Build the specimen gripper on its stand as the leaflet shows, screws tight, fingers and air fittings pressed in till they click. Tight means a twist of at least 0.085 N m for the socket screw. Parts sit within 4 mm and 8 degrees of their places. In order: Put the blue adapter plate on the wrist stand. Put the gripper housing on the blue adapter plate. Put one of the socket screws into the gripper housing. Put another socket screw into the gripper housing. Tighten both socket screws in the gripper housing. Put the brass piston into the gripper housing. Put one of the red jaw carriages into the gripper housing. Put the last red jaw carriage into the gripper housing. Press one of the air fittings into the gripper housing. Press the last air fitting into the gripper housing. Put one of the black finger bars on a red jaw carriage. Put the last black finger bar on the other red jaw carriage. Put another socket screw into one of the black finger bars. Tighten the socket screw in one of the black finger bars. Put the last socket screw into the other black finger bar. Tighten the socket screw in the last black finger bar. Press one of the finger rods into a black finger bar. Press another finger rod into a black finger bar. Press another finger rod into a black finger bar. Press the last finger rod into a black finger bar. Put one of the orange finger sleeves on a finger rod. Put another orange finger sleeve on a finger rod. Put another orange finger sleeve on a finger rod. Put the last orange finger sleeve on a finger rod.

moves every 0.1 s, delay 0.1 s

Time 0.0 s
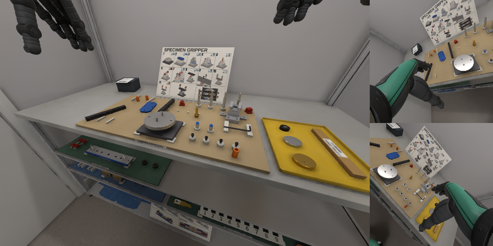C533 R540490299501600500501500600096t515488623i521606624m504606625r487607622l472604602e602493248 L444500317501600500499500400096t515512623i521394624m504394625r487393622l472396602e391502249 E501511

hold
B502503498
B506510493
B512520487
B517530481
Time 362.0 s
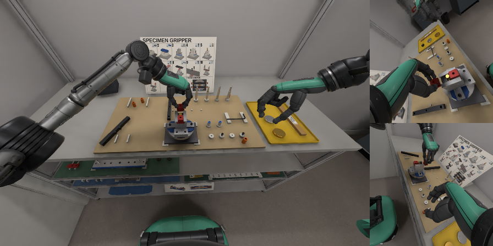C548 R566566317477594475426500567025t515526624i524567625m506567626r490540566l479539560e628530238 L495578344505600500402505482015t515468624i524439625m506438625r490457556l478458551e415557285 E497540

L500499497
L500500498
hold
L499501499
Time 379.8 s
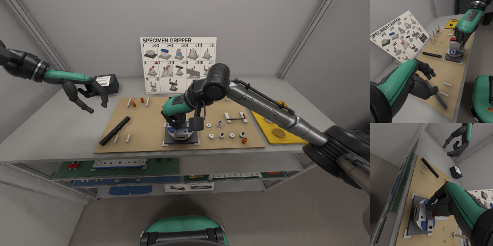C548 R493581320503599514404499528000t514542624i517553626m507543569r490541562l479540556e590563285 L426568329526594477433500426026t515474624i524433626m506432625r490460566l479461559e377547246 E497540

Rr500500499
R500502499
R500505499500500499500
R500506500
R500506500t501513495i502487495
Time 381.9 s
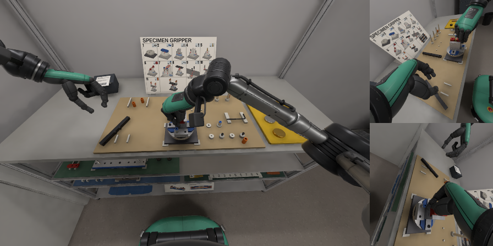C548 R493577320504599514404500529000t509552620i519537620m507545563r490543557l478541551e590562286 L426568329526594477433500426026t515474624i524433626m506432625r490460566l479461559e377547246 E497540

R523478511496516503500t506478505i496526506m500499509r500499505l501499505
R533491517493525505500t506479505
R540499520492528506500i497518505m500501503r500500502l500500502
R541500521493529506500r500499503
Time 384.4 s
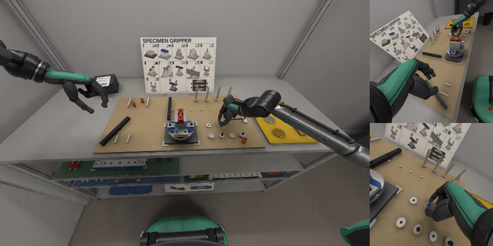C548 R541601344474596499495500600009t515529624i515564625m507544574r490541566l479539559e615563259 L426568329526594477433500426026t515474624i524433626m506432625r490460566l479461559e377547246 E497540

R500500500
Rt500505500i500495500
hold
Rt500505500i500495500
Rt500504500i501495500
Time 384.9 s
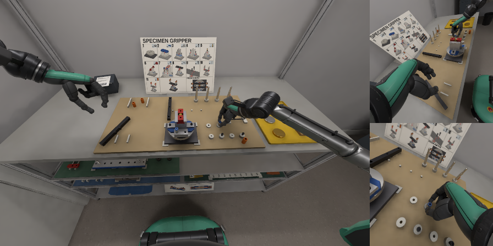C548 R541602344474597499495499600004t515533624i515560626m507544574r490541566l479539559e615563259 L426568329526594477433500426026t515474624i524433626m506432625r490460566l479461559e377547246 E497540

Rt500501500i500498500
Rt501505498i501494498m500500499r500500499l500500499
Rt501509497i501490496m500500497r500500497l501500497
Rt501510497
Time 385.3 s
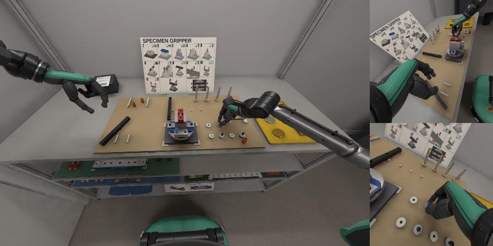C548 R541602344474597499495499600002t515534625i516559626m507544574r490541565l479539559e615563259 L426568329526594477433500426026t515474624i524433626m506432625r490460566l479461559e377547246 E497540

R500497500t501511497i502490497m500500497r500500497l501501497
R500492500m500500497r499500497l501500498
R500488500t501510497m500500497l500500498
R500486500m500500497r500500497l500500498
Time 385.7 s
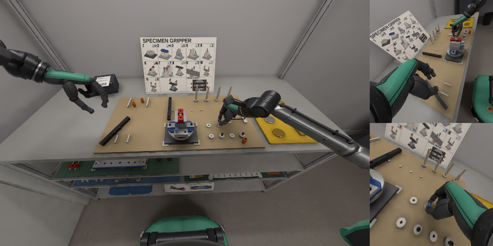C548 R541600344474596499495499600001t515535624i516558626m507544570r490541562l479540555e615563259 L426568329526594477433500426026t515474624i524433626m506432625r490460566l479461559e377547246 E497540

R500489500
R500495500m500500497r500501497l500501498
hold
Rm500500497l500501498
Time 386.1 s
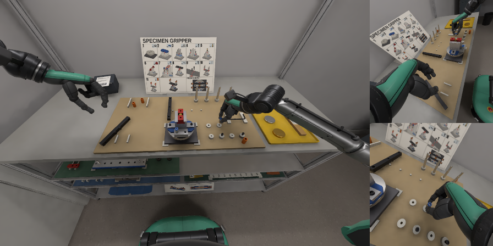C548 R541596344474597499495499600001t515535624i516558626m507544566r490541559l479540553e615562259 L426568329526594477433500426026t515474624i524433626m506432625r490460566l479461559e377547246 E497540

Rm500501498r500501498
R498494498500502500500
R493485495500505500500
R486472491501510500500
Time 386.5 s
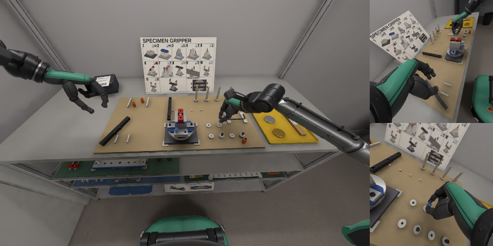C548 R540595343474597500497500600001t515535624i516558626m507545564r490542556l478541551e615562260 L426568329526594477433500426026t515474624i524433626m506432625r490460566l479461559e377547246 E497540

R480461488500514500500e488500520
R475458485500518500500e480502529
R470462482500520500500e470505536
R468472481500522499500e462507538
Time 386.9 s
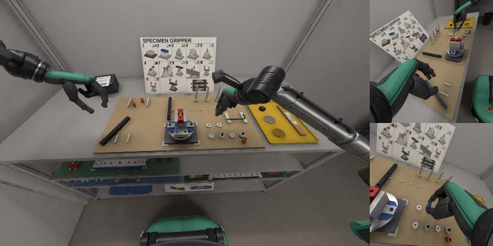C548 R531579338474596506519499598001t515535624i516558626m507545563r490542556l478541551e610562267 L426568329526594477433500426026t515474624i524433626m506432625r490460566l479461559e377547246 E497540

R468483481500524499500e456505538
R470491482499523500500e461496535
R472496483500519500500e474473533
R475498485500516499500e484446532
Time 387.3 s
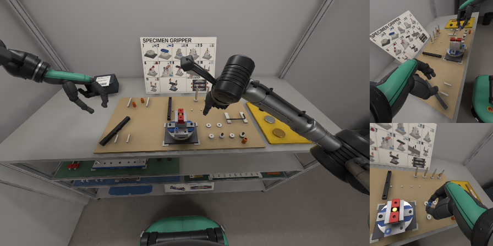C548 R518572330477596514551499586001t515535624i516558626m507545563r490542556l478541551e594564282 L426568329526594477433500426026t515474624i524433626m506432625r490460566l479461559e377547246 E497540

R476499486500517499500e482429531
R474500484499520500500e469425528
R473503483499522500500e458436522
R476510485500520499500e456460515
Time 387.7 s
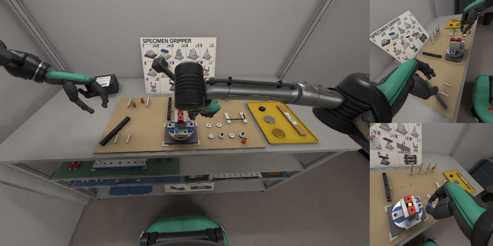C548 R508573324483596520572498569001t515535624i516558626m507545563r490542556l478541551e584537296 L426568329525594477433500426026t515474624i524433626m506432625r490460566l479461559e377547246 E497540

R481517488500515500500e464480509
R490522494499508500500e479490504
R498520498e492494501
R500511500e499497500
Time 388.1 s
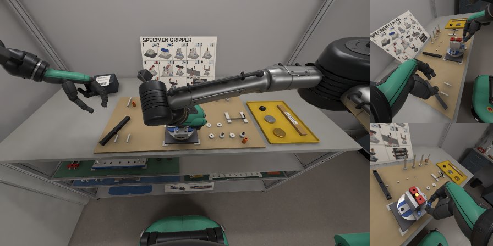C548 R502581320488597523584497554001t515535624i516558626m507545563r490542556l478541551e569525300 L426568329526594477433500426026t515474624i524433626m506432625r490460566l479461559e377547246 E497540

Re501499500
hold
hold
R500500499
R500502499t502510497m500500499r499501500l500501500
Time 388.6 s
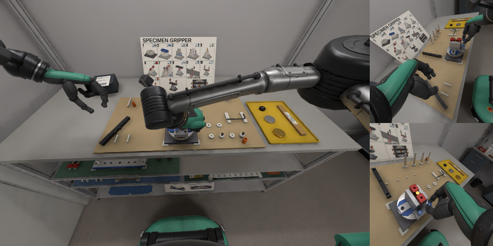C548 R502583320488597523584498554001t515535624i516558626m507545563r490542556l478541551e568524300 L426568329526594477433500426026t515474624i524433626m506432625r490460566l479461559e377547246 E497540

R500505500e499497500
R500506500e497492499
R500505500e496491499
R500505499e498495500
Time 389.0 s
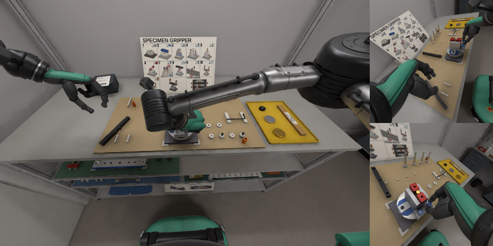C548 R502585320488597523584498554001t516535624i516558626m507545563r489543556l478542551e568523300 L426568329526594477433500426026t515474624i524433626m506432625r490460566l479461559e377547246 E497540

R500506499e497496500
R500503500e497494499
R500501500e498496499
Re498500500
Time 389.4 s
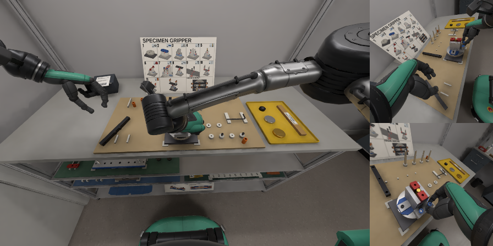C548 R502587320488597523584498554001t516535624i516558626m507545563r489543556l478542551e566521300 L426568329526594477433500426026t515474624i524433626m506432625r490460566l479461559e377547246 E497540

hold
R500500501
hold
hold
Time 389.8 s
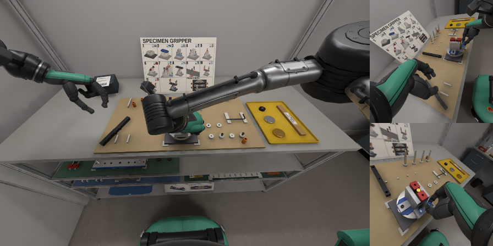C548 R502587320488597523584498554001t516535624i516558626m507545563r489543556l478542551e566520300 L426568329526594477433500426026t515474624i524433626m506432625r490460566l479461559e377547246 E497540

hold
hold
Rt500505499i500494498
R500501500t500501500i500499500
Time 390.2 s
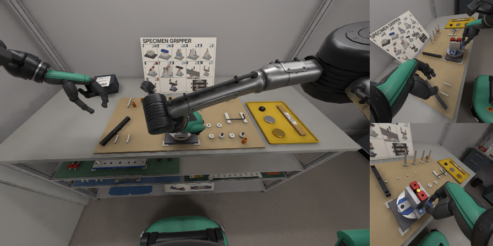C548 R502587320488597523584498554001t516535624i516558626m507545563r489543556l478542551e566520300 L426568329526594477433500426026t515474624i524433626m506432625r490460566l479461559e377547246 E497540

Rt500499500i500501500
Rt500499500i500502500
Rt500498500i500502500
Rt500497500i500503500
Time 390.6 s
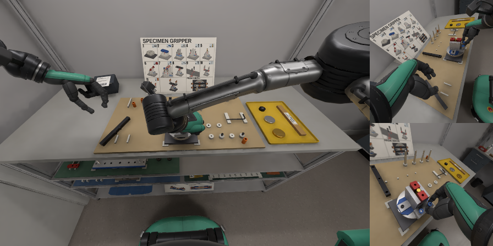C548 R502587320488597523584498554004t516533624i516560626m507545563r489543556l478542551e566520300 L426568329526594477433500426026t515474624i524433626m506432625r490460566l479461559e377547246 E497540

Ri500503500
Rm500500502r500499504l500500502
Ri499502500m500499507l501498505
Rt499499500m500499505r501497504l500499503
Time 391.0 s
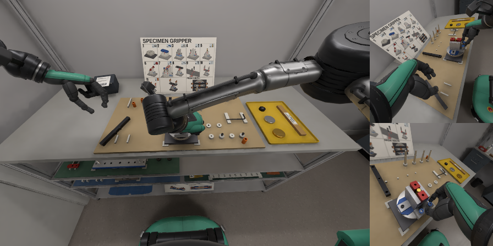C548 R502587320488597523584498554008t516531624i516563626m507545563r490542557l478542552e566520300 L426568329526594477433500426026t515474624i524433626m506432625r490460566l479461559e377547246 E497540

Rm500498505r500499505l501498505
Rm499498504r500499505
Rr500501503
Rm500500502r500500502l500500502
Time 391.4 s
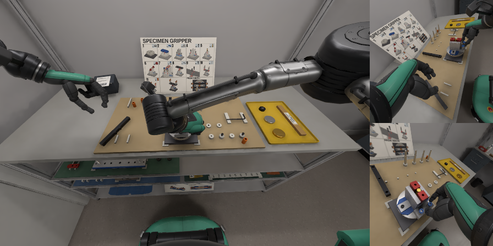C548 R502587320488597523584498554008t515530624i515564626m507542570r490540564l479539558e566520300 L426568329526594477433500426026t515474624i524433626m506432625r490460566l479461559e377547246 E497540

Rm500501502
R500497499
R500493499e498490498
R500491500t500505500i501493500m500501502e500489498
R500490500e499491498
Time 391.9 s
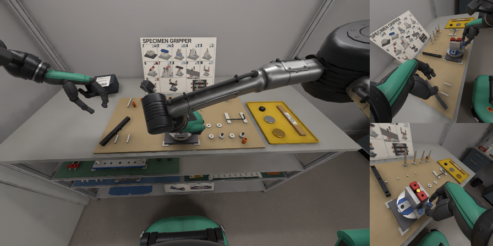C548 R502586320488597523584498554009t515530624i515565626m506543573r490540566l478539559e566519300 L426568329526594477433500426026t515474624i524433626m506432625r490460566l479461559e377547246 E497540

R500492500498501499500t500505500i501493500m500501501e499494499
R500495501495503497500t500505500i501493500e492488498
R499498502491506496500t500505500i501493499e487485498
R498498502487509495500t500505500e481485498
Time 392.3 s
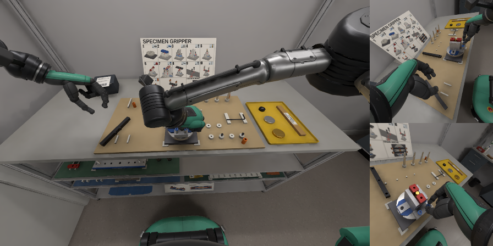C548 R502583320490598520585498552000t515536625i516556626m506544574r490540566l478539559e565515299 L426569329526594477433500426026t515474624i524433626m506432625r490460566l479461559e377547246 E497540

R499500502486510494500t500505500i500497499
R499497503489508495500t500503499i500497499e485496500
R500499501493505497500t501514495i502485495m500500498r500500499l501500499
R500499500497502499500t502519492i504480492m500500497r500500497l501500497
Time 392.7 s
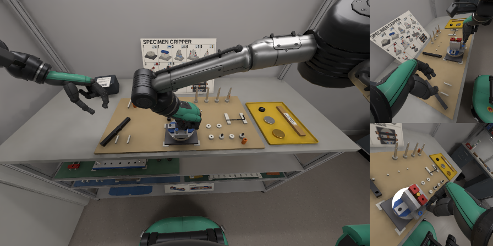C548 R502583321499600502591500541000t515540625i517552626m506544574r490540566l478539559e558511299 L426569329526594477433500426026t515474624i524433626m506432625r490460566l479461559e377547246 E497540

Rt501510496i502489496m500500497
Rt501503499i501499499m500500497r500500497l501500497
Rt501504498i501498499m500500497r500500497l500500498
R501501500m500500497r500501498l500501498
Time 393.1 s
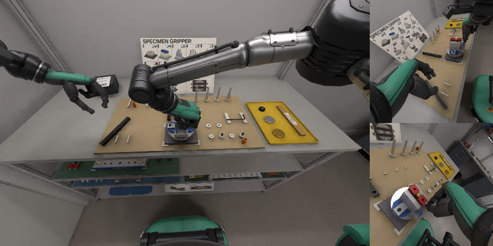C548 R502582321500600500592500539000t514540624i517550625m506544571r490540563l479539556e557511299 L426568329526594477433500426026t515474624i524433626m506432625r490460566l479461559e377547246 E497540

R501503500500501500500
R501505500
R500505500
R500506500t502514496i502487495
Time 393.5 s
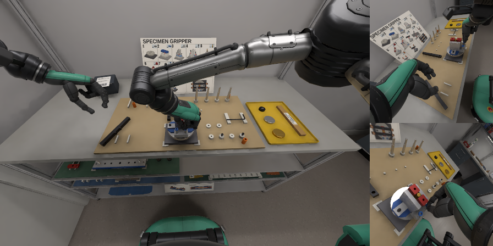C548 R502583321500600500592500538000t515540624i517551625m506544568r490541561l479540555e557512299 L426568329526594477433500426026t515474624i524433626m506432625r490460566l479461559e377547246 E497540

R500508500t503526488i504475487
R500510500t505534482i506467480m500500498r500501498l500501499
R500512500i506466479m500500497r500501497l500501498
R500514499t506533483m500500497
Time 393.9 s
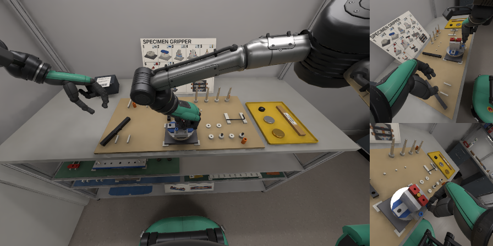C548 R502584321500600501592499538000t513542623i518550625m506544567r490541560l479541554e557512299 L426568329526594477433500426026t515474624i524433626m506432625r490460566l479461559e377547247 E497540

R499515499m500501497r500501498l500501498e496503501
R500500500499500500500r500501498e500500500
hold
Rl500500499
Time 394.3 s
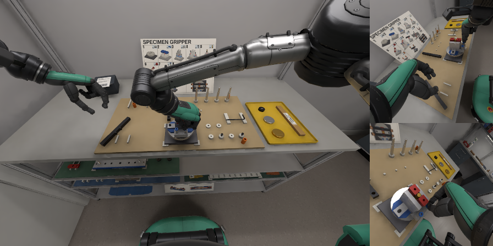C548 R502584321500600500593500538000t511543623i517549625m506545564r490542557l478542552e557512299 L426569329526594477433500426026t515474624i524433626m506432625r490460566l479461559e377547247 E497540

R499501500
hold
hold
R501492499500497500500m500500499 L499504500500494501500t500499500m500501500
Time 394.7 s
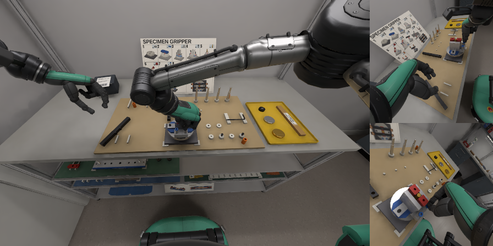C548 R502584321500600500593499538000t510543623i517549625m506545563r490543556l478542551e557512299 L426568329526594477433500426026t515474624i524433626m506432625r490460566l479461559e377547246 E497540

R504484500500493501500e510483494 L498507499501487502500
R516482503502485502500i506469481e525474489 L497510497502480503500
R528487505503476503500t510520489i503485490e545479486 L497512496502475504500
R535489506504470504500i503486491e559485481 L498512496502472505500
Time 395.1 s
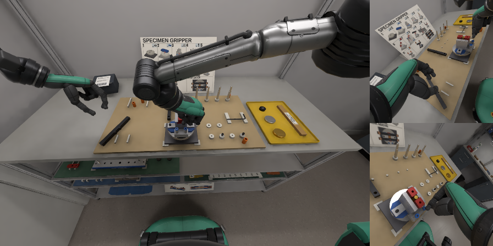C548 R505579321499600501587500549000t509555618i520533618m506545562r490543556l478542551e563506296 L425571328526595482447499415025t515473624i524433626m506433625r490460566l479461559e375544239 E497540

R538491506504469504500t507502501i499502501m500499501l501499501e565497477 L499514496502471506500
R537491507504469504500m500499503r500500502l501499502e570508471 L498515497502470506500
R536491508504469504500t507499502i499504502m500499504r500499503l501499502e571513462 L497517498501470505500
R536490508503468504500t507491504i498513505m500499506r500499504l501499504 L497518498500470505500
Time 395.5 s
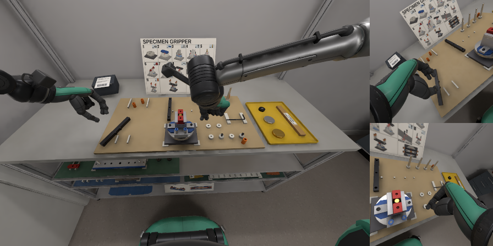C548 R520575324491600504557501582000t508551620i519538620m506545563r490543557l478541552e590504287 L424578328523597496487499401025t515473624i524433626m506433625r490460566l479461559e372536230 E497540

R537490507502468505500t506491505i498512504 L497517498499470506500
R538491507501469506500i499511503m500499505r500499504l500499503 L498516498499470506500
R538491508501469505500i499509502m500499504r500499504l500499503 L498515498499470506500
R538491509500469505500t507496502i500509502m500500504r500499504l500499503 L497515499498470505500
